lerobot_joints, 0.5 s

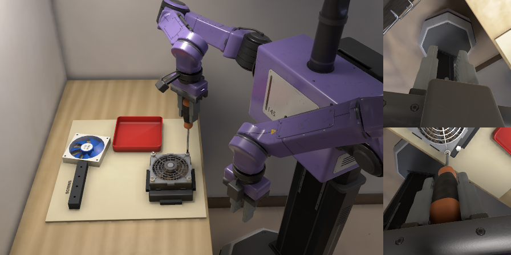R joints 107 61 96 135 -27 -122 -81, 335 -173 227, 0 0 -100, 33 -95 0, 30. L joints 161 29 30 130 -25 -65 84, 370 157 183, 0 0 -100, 24 -97 0, 27. Torso joints 759. Camera 783 638 948, -38 -67 -64, -88 48 2
{"right_j1.pos": 107.1, "right_j2.pos": 61.2, "right_j3.pos": 95.7, "right_j4.pos": 134.9, "right_j5.pos": -27.2, "right_j6.pos": -122.0, "right_j7.pos": -81.2, "right_grip.pos": 32, "left_j1.pos": 161.4, "left_j2.pos": 28.6, "left_j3.pos": 30.4, "left_j4.pos": 130.0, "left_j5.pos": -24.6, "left_j6.pos": -64.8, "left_j7.pos": 83.7, "left_grip.pos": 28, "t1.pos": 758.8}

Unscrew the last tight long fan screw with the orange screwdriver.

{"right_j1.pos": 91.3, "right_j2.pos": 59.2, "right_j3.pos": 111.2, "right_j4.pos": 135.0, "right_j5.pos": -24.0, "right_j6.pos": -133.2, "right_j7.pos": -148.5, "right_grip.pos": 22, "left_j1.pos": 161.4, "left_j2.pos": 28.6, "left_j3.pos": 30.4, "left_j4.pos": 129.9, "left_j5.pos": -24.6, "left_j6.pos": -64.8, "left_j7.pos": 83.6, "left_grip.pos": 28, "t1.pos": 758.6}
